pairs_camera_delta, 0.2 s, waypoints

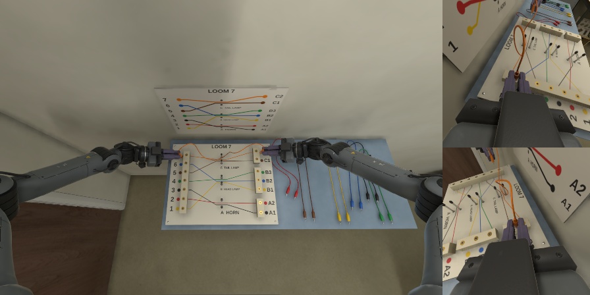R 196 17 820, -86 4 52, 17 -92 36, 10. L -196 33 814, 86 5 51, 17 92 -36, 10. Base. Head 0 69. Camera 861, 0 -36 -93

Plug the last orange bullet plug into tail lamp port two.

R: position x=-18 y=-17 z=+6 rotation rx=-0.4 ry=+0.5 rz=+0.1 grip=-10 | L: position x=+21 y=-15 z=+6 rotation rx=-0.1 ry=-0.5 rz=-0.6 grip=-10 | base forward=+0 left=+0 turn_left=+0.0 | head pan=+0.1 tilt=+0.0
